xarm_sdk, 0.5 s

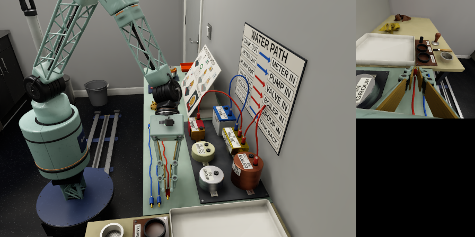R 586 -611 63, -8 -77 -64, -99 12 -2, 13. Camera 554 -1172 701, 10 83 -55, 99 -12 0
arm.set_servo_cartesian([585.8, -610.5, 62.5, -177.9, -50.4, -98.5])
arm.set_gripper_position(65)

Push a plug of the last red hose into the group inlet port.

arm.set_servo_cartesian([600.0, -607.0, 76.0, -170.7, -34.5, -116.5])
arm.set_gripper_position(0)
